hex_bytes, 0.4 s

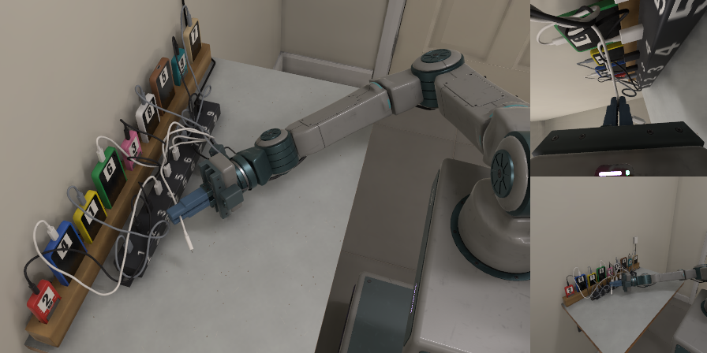R -159 806 499, -79 0 -61, 10 99 -13, 3. Base. Camera 891, 0 81 58, 100 1 0

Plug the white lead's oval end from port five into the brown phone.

7ED7DD80B8367F56C2D6C800800800
